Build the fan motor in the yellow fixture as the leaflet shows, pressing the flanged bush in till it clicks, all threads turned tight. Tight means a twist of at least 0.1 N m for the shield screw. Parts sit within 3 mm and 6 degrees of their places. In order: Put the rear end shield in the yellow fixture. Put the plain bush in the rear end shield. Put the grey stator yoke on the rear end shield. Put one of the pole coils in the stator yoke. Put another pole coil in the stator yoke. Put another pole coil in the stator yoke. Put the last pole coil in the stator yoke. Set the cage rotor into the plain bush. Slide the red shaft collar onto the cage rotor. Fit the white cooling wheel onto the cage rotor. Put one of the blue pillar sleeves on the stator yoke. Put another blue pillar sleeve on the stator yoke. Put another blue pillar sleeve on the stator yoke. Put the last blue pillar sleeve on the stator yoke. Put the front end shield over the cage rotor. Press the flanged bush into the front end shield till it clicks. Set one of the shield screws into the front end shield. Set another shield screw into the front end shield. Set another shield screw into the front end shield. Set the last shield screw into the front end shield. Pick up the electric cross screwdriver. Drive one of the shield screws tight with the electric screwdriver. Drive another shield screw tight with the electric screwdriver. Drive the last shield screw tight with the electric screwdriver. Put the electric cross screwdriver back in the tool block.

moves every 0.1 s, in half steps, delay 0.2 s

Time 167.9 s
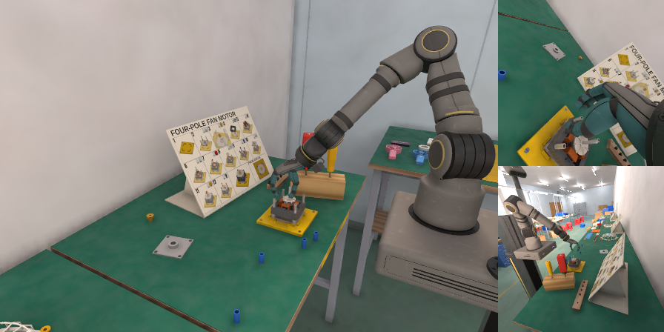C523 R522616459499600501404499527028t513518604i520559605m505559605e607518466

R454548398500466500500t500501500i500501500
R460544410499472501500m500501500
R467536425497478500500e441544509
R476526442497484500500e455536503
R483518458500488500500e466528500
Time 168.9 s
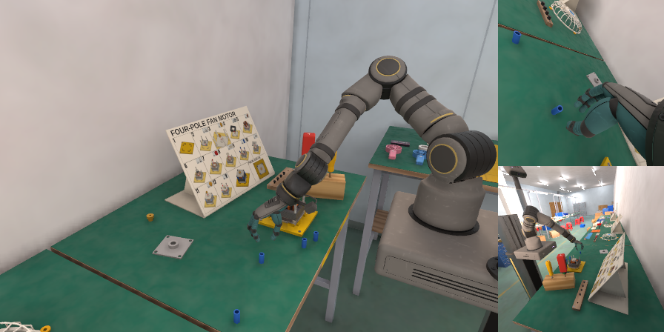C523 R510629432500600501400500498027t513520604i520559605m505559605e587533471

R489522475499500499500
R486538469
R489548475
R493548484
R497542494499500501500e485546513
R499526499e494530511
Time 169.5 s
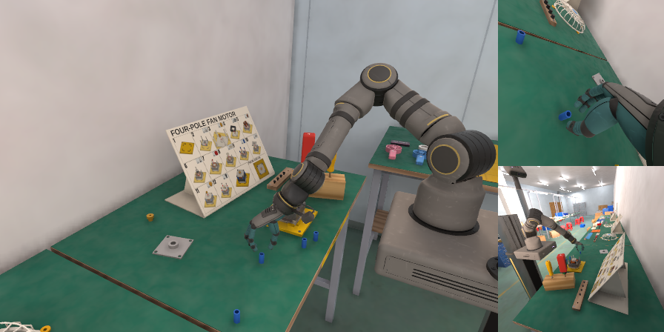C523 R508636428500600500400500498027t513520604i520559605m505559605e580541471

Re500518508
hold
hold
hold
Rt500504500i500494500m500495500
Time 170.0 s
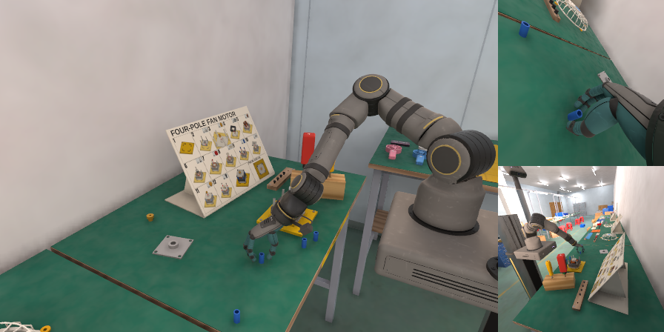C523 R508640427500600499400500498027t513520604i520559605m505559605e579545473

hold
Rt500504500i500494500m500494500
Rt499504501i500494500m500494500
Rt499503500i500494500m500494500
Rt500504500m500495500
Rt500506500
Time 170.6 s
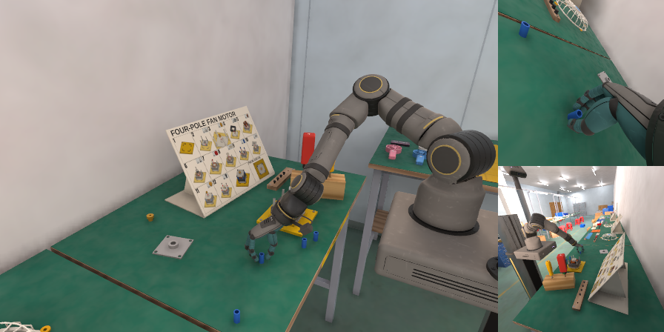C523 R508640427500600499400500498014t513524605i520551606m505551606e579545473

hold
Rt500503499i499497499m500498499
Rt501504498i499495498m500496498
Rt500502499i499496499m500497499
R501502501t501504499m500498499
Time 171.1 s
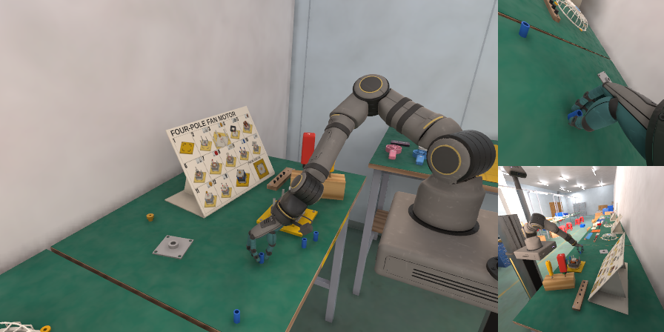C523 R508640427500600499400500498008t513527605i520547605m506548605e579545473

Rt501505498
hold
R500500500
hold
hold
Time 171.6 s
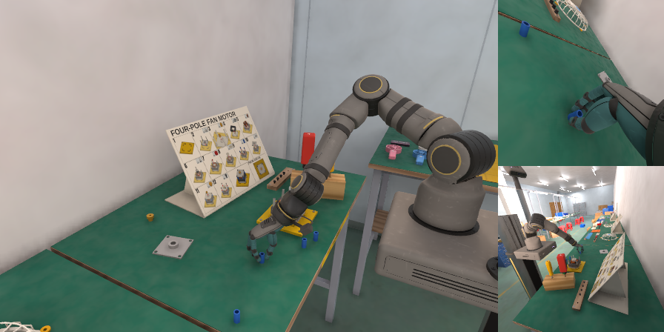C523 R508640427500600499400500498007t513527604i520547606m506547605e579545473

R501478504500502500500
R506456511500506500500
R520436534500512500500e544438495
R537428556499520499500e568428500
R551428582499530499500e588424499
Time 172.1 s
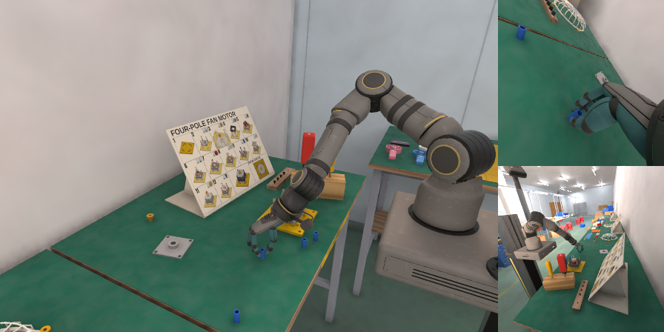C523 R509634429500600499400500501007t513527604i520547606m506547605e582539472

R560434596499536499500e598424492
R564438603500540497500e600426481
R566440604500540497500
R566442604500540497500
R564448600500536500500e584438443
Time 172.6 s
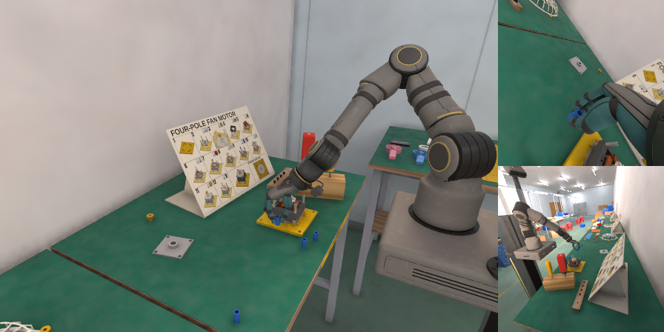C523 R522620449500600498403501526007t513527604i520547606m506547605e603523470

R559464592500530500500e568458457
R549486576499524499500e548480477
R531512551499516499500
R514528525
R504526510
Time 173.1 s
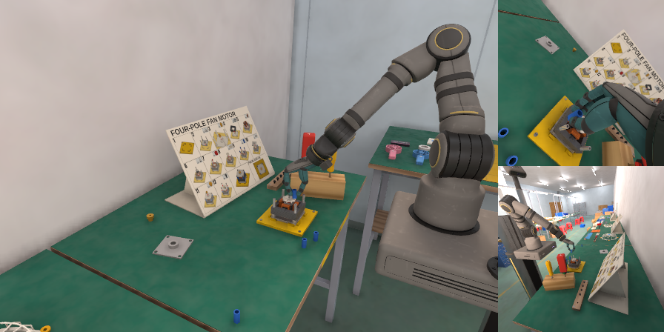C523 R534613467500600498411501547007t513527604i520547606m506547605e617515462

hold
hold
Rt500504499
hold
hold
R500506500500500503500
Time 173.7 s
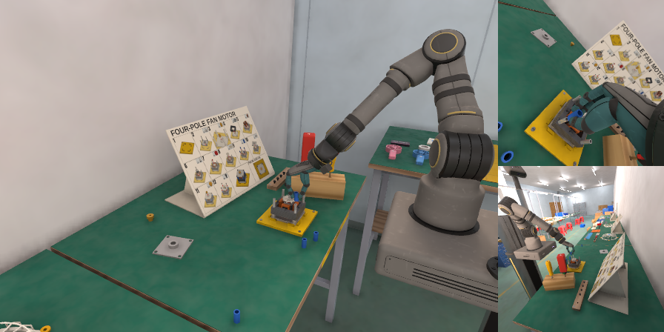C523 R534617468500600498412501547007t513527604i520547606m506547605e616517465

R500510500500500506500
R501516501500500508500
R501514501500500508500
R501512501
R500510500
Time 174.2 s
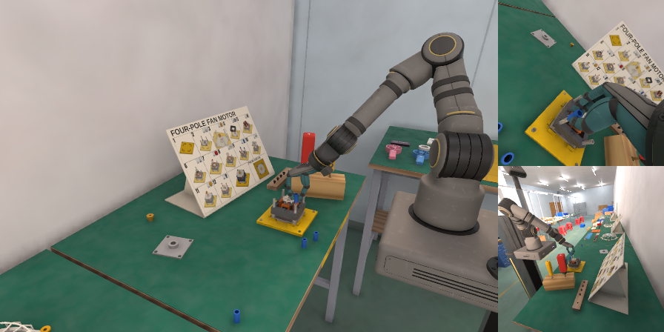C523 R534619468497600498412498547007t513527604i520547606m506547605e618521469

R500508500501500501500
R500506500
R500506500
R500506500
hold
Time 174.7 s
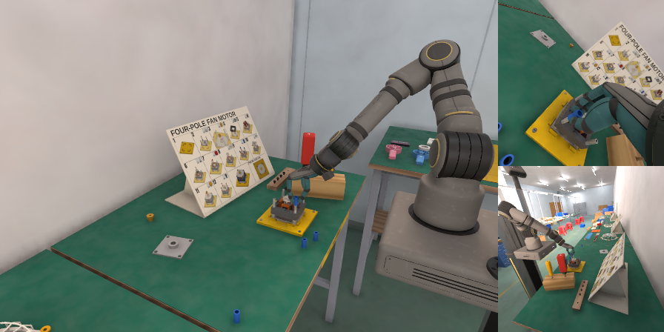C523 R534621468495600499412496547007t513527604i520547606m506547605e619524472

R499502501
hold
hold
hold
R500508500
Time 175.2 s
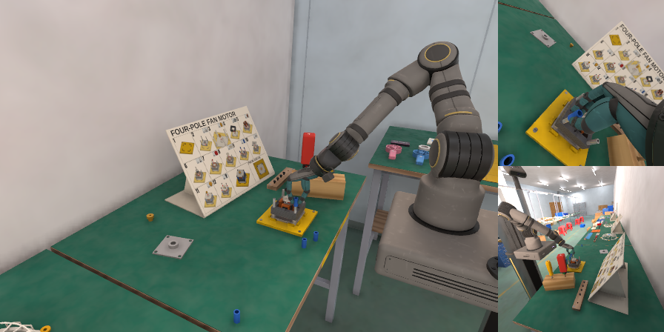C523 R534621468495600498412496547007t513527604i520547606m506547605e619524472

R500516500
R500524500
R499524501
R499520501
R499516501
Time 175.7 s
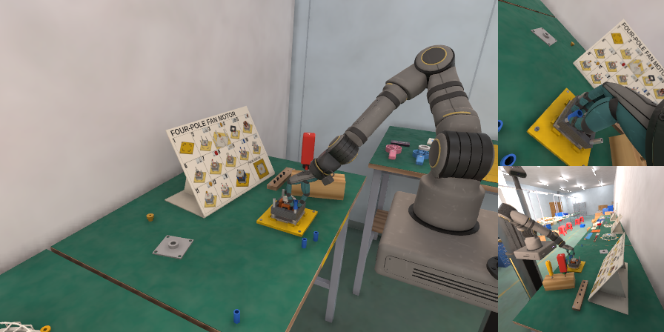C523 R534625468495600498412496547007t513527604i520547606m506547605e618528475

hold
Rt500503500
Rt500501500i500499500m500499500
R500500500t500499500i500501500m500501500
Ri500502500m500502500
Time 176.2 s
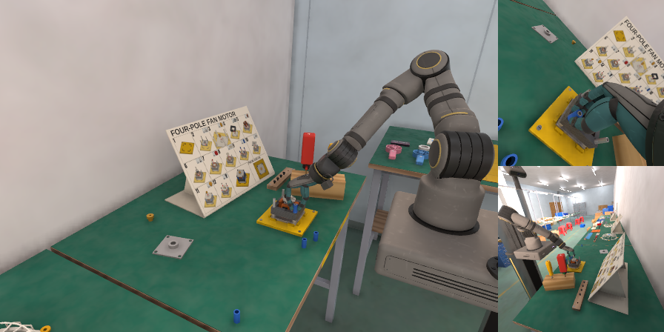C523 R534627468495600498412496547008t512527604i520547606m506547605e617530476

Rt500498500i500502500m500503500
Rt500498500i500503500m500503500
Rt500495500i500507500m500507500
Rt500496500i500508500
Rt500499500m500505500
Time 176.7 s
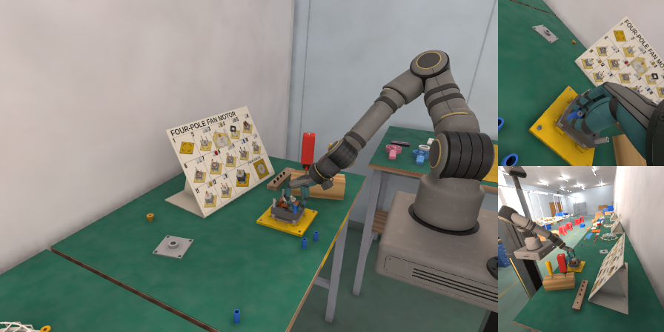C523 R534627468495600498412496547015t512524604i520551606m506552605e617530477

Ri500503500
hold
hold
R500478503t500499500e508482486
R500456500500498500500t500497500i500502499m500502500e514460469
R504448490500486500500
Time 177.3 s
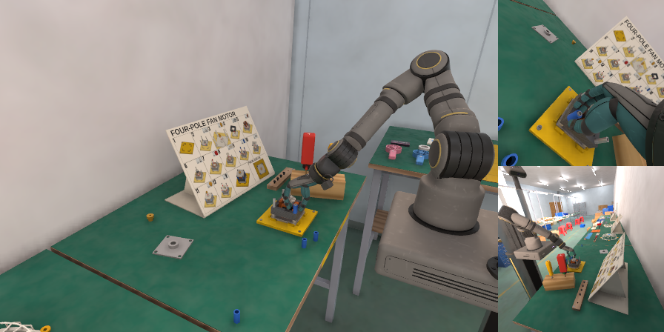C523 R534626468495600498412496547022t512523604i520557606m506557605e618529476

R505456477500472497500i500501500
R508482469500460497500
R508502466500456497500
R508518466500454497500
R510522467500454497500
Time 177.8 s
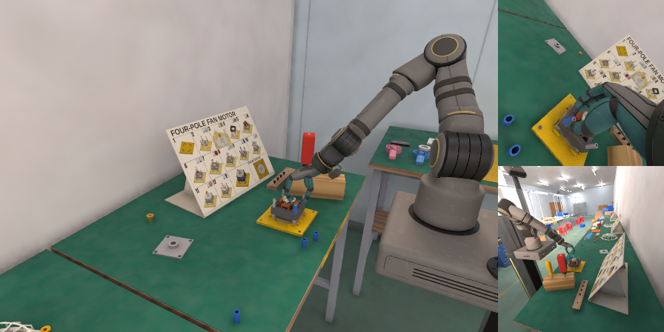C523 R535619463496600498404497529026t512520604i520558606m506559605e620520468

R508524466501454499500
R508524466501454499500
R510526465503454497500
R510526465503454497500
R510526465503458497500
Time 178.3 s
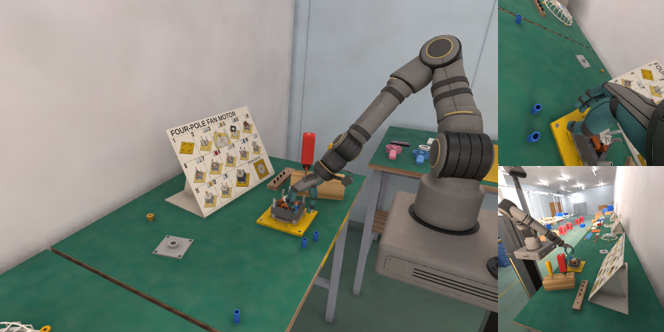C523 R537624456498600499400498494026t512520604i520558606m506559605e617521469

R510522467501466499500
R505516477500478500500
R503508489499490499500
hold
hold
